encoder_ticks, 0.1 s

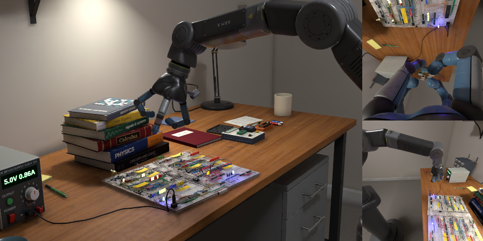R joints 38 38 -12 66 -152 -64 44, 537 -408 219, 39 3 -92, 15 98 10, 7, tips 0 0 147, 23 0 109, 0 23 109, -23 0 108. Camera 623 817 562, -12 -96 -26, -99 13 -2
2476,2478,1912,2804,322,1321,2547,7,0,0,147,23,0,109,0,23,109,-23,0,108

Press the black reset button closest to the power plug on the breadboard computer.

2420,2559,1833,2745,307,1318,2529,7,0,-1,147,23,0,108,0,24,109,-22,0,109
